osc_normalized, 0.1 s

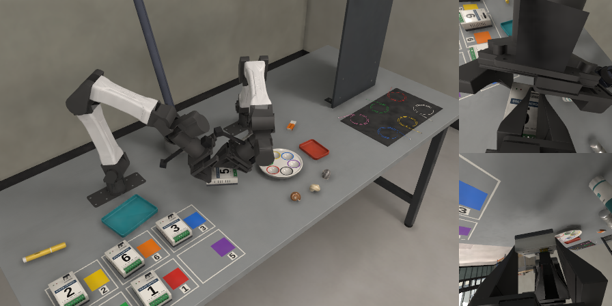R 298 -83 108, 34 54 -78, -81 58 5, 69. L 301 -61 141, -46 -55 -70, -81 59 6, 17. Camera 1183 -716 1060, -60 49 -63, 64 76 -2

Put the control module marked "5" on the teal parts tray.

[0.000, 0.000, 0.000, 0.000, 0.000, 0.000, -0.58, 0.000, 0.000, -0.005, 0.000, 0.000, 0.000, 0.82]
